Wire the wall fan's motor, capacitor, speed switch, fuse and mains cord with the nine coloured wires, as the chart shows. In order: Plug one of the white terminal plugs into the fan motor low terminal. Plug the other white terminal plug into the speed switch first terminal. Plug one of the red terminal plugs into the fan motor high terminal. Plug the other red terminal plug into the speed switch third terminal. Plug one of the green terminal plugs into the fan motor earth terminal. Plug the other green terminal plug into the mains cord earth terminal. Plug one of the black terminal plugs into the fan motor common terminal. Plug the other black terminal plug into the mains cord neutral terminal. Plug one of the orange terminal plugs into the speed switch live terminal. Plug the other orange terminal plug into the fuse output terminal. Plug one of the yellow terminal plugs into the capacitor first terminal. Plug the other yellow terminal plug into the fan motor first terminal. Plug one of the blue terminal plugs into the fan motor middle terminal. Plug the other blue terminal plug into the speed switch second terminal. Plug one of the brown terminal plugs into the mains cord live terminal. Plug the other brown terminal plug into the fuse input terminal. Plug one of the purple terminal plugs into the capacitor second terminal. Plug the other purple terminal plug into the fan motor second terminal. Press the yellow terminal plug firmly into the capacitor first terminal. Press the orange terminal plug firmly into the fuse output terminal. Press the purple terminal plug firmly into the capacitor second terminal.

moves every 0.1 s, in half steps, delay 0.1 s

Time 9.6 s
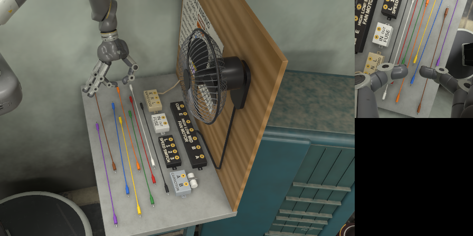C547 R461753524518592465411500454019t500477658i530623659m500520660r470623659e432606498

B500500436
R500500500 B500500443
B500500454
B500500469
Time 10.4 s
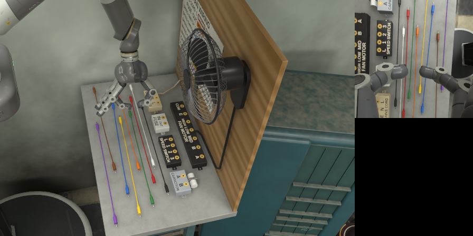C547 R473753501511592462404500473019t500477658i530623659m500520660r470623659e440606481

hold
hold
hold
R503508492494482495500
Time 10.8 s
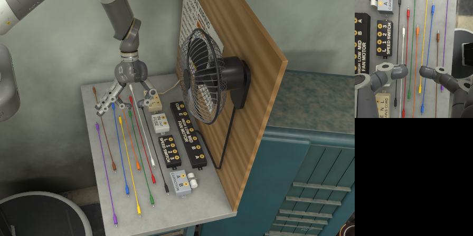C547 R473753501511592462404500473019t500477658i530623659m500520660r470623659e440606481

R508518481489464493500
R513528467487456493500
R520538454487450493500
R526546442486448495500e517526508
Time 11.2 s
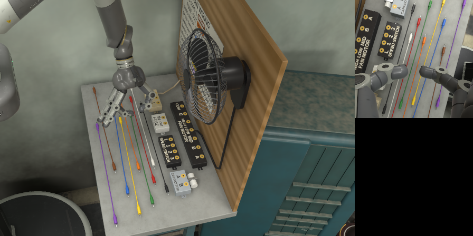C547 R477759494528587460417500444019t500478658i530623659m500520660r470623659e440608486

R528548440486448497500e524532496
R528548440486448501500e529536487
R526550440486446503500e533538475
R525550444487446505500
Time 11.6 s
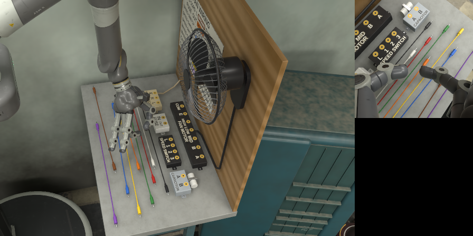C547 R483770481543583465446492416019t500478658i530623659m500520660r470623659e446616483

R521550450491446507500
R518550458493444511500
R515552465493444513500
R513548473495446514500
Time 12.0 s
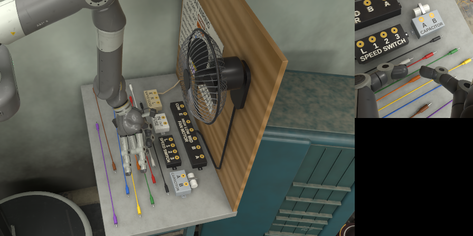C547 R488781472548585478486483402019t500478658i530623659m500520660r470623659e453624473

R508542481498448516500
R506532484500452516500
R503522488503460514500
R503512494503476508500
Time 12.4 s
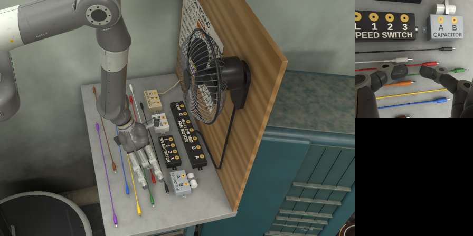C547 R489789469543590494523482404019t500478658i530623659m500520660r470623659e456628462

hold
hold
hold
R516502504
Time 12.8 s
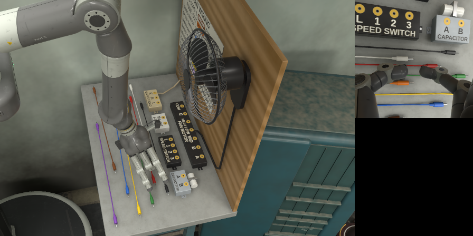C547 R489789469542591496527483405019t500478658i530623659m500520660r470623659e456628459

R535506509
R543516514
R541522512
R527526507
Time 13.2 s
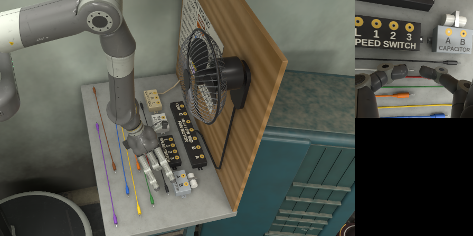C547 R498792471542591496527484405019t500478658i530623659m500520660r470623659e458632463

R512528503
R502524500
R498516500
R488508497
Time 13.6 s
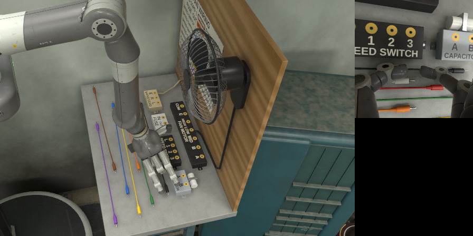C547 R499798472542591496527484405019t500478658i530623659m500520660r470623659e459637463

R478502494
R471500491
R469500491
R471500491
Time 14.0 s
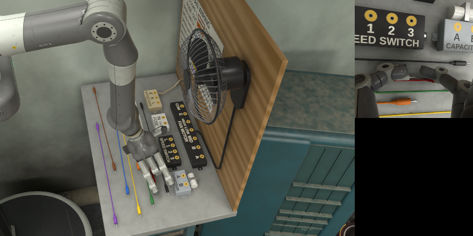C547 R493798470542591496527484405019t500478658i530623659m500520660r470623659e459637461

R476498494
R488484497
R502468500
R506462503
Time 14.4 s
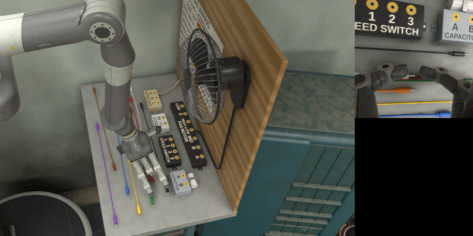C547 R491794469542591496526484405019t500478658i530623659m500520660r470623659e458634459

R506466503
R504478500
hold
R500500500
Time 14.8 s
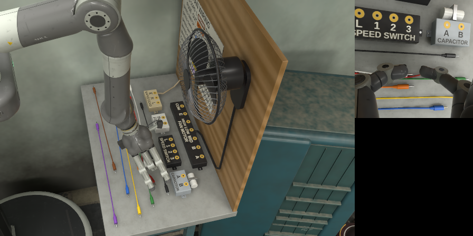C547 R491789469542591496527484405019t500478658i530623659m500520660r470623659e456629460

hold
hold
hold
R498494504496520498500
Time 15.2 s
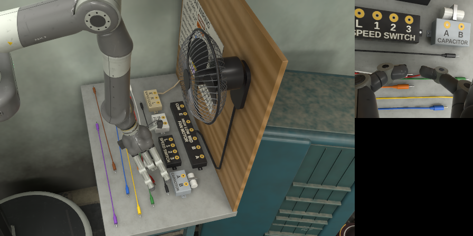C547 R491790469542591496527484405019t500478658i530623659m500520660r470623659e456629460

R495486508492542495500
R493482513492552495500
R489482515495554493500
R485482513495554493500e475494590
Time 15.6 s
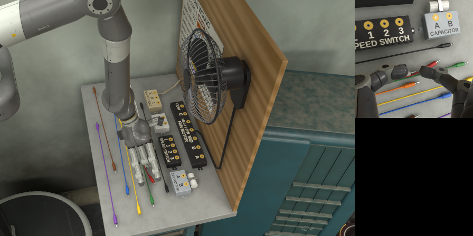C547 R490786471541589478491480402019t500478658i530623659m500520660r470623659e453627479

R482484516495552493500
R482488520497554494500
R482492520501554492500
R480500518503556492500e491510529
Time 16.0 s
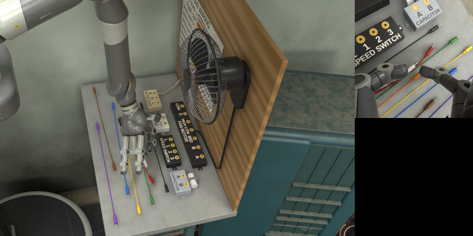C547 R486783475533586462452481414019t500478658i530623659m500520660r470623659e448626493

R480506516503558494500
R484512517504558496500
R487516515508558497500
R491520509510556497500
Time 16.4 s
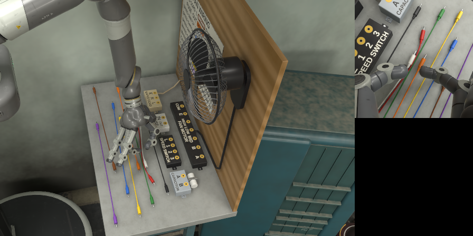C547 R481786478518587455419487443019t500478658i530623659m500520660r470623659e449630494

R496518504510556497500
R498516502512554499500
R500512500514548501500
R502506500510530501500
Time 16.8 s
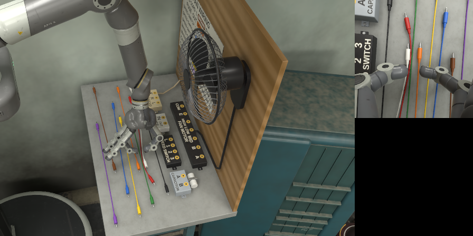C547 R480789479501591459403491479019t500478658i530623659m500520660r470623659e454633486

hold
hold
R503514494500498500500
R507528487
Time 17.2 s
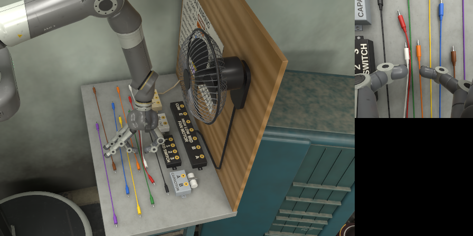C547 R481791479499592460402491483019t500478658i530623659m500520660r470623659e455635484

R509540485500496500500
R509542489
R503534492500498500500
R502520496500498500500
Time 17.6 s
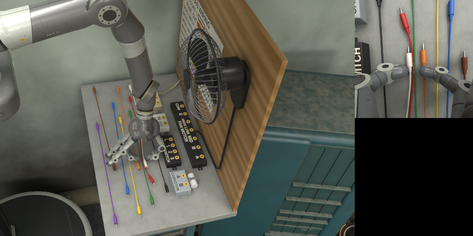C547 R482799476499592460402491481019t500478657i530623659m500520660r470623659e457642484

hold
R498508500m500501501
hold
Rt500498502m500502502
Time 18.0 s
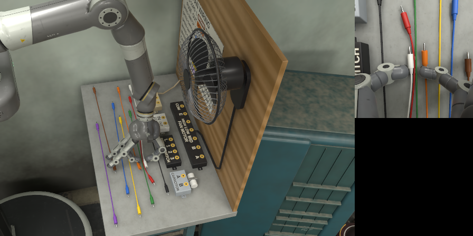C547 R483799476500592460402491481017t500479656i530623659m500519659r470623659e457643485

hold
Rt500503502i500502498m500497502r500502498
Rm500496501
Rt500504501m500496501
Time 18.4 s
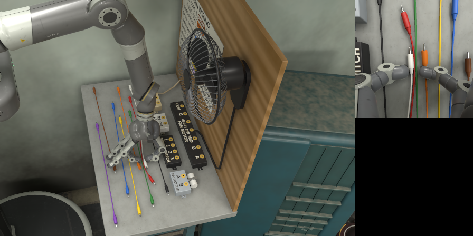C547 R483799476500592460402492481013t500481657i530622659m500517660r470622659e457643485

Rt500503501m500495500
Rt500503501m500495500
Rm500495500
Rt500497501m500495500
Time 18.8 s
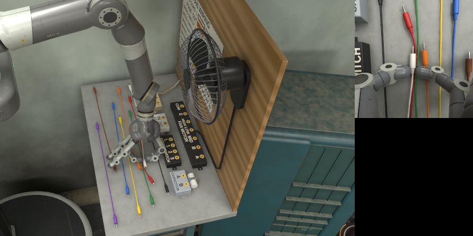C547 R483800476500592460402492481005t500484657i530622659m500511660r470622659e457643485

Rm500499500
Rt500504499i500501499m500492496r500501499
Rt500510496i500497502m500485491r500497502
Rt500514493i500494505m500479486r500494505
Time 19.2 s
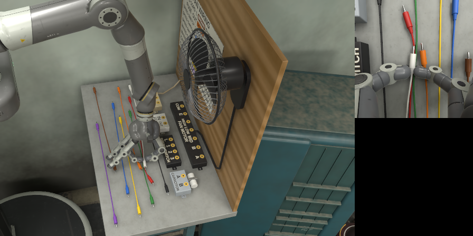C547 R483800476500592460402492481003t500483656i530620661m500509659r470621661e457643485

Rt500514493i500492506r500492506
R498502498t500513494i500494504m500480487r500491507
R500496498i500496503r500491507
R502486498t500513493i500499500m500479486r500492506
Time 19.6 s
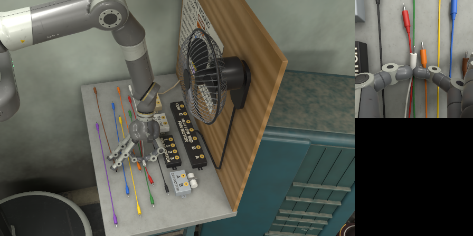C547 R482799476498592460402490481000t500486656i530607671m500508659r470615665e457643483

R502474500t500514493
R500472500t500513493i500501499m500480487
R498478500t500510495i500494503m500484491r500498501
R500486500t500507497i500492505m500489494r500498501
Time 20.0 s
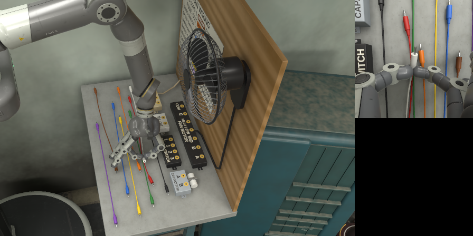C547 R482794476499592460402491481000t500487657i530607670m500507660r470609670e456638483

Rt500504498i500494503m500493496
Rt500503499i500499500m500495498
Ri500504497r500501499
hold
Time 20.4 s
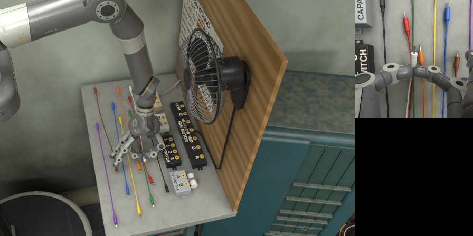C547 R482793476499592460402491481000t500486658i530602673m500507660r470607670e456637483

R500500502500496500500t500504498i500504498m500493496
R501500506498484502500i500501499r500499500
R505500511498472504500t500505497i500499501m500491495r500497501
R507502515497468506500t500506497i500497501r500496502
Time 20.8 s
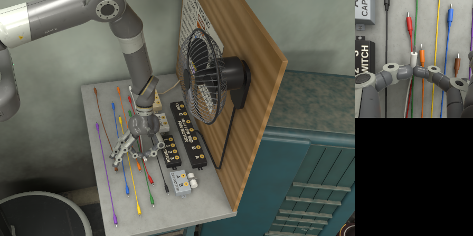C547 R483793477503591459405489470000t500486658i530605671m500507660r470606670e455637485

R509506515495468506500m500490494r500497502
R507510513495468506500t500507496i500499500
R501514508497468506500i500502499m500488493r500500501
R500516502497468506500t500508496r500501499e501510506
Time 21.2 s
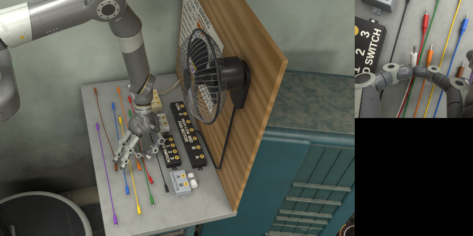C547 R484795480509590458416484448000t500487658i530603672m500507660r470604672e455639488

R498516500497466506500i500503499m500487492r500502499e501510506
R498512500497466506500t500509495m500486491e499506508
R498508500498470504500m500485491e497502510
R500504500498484502500t500510494i500499500m500484490
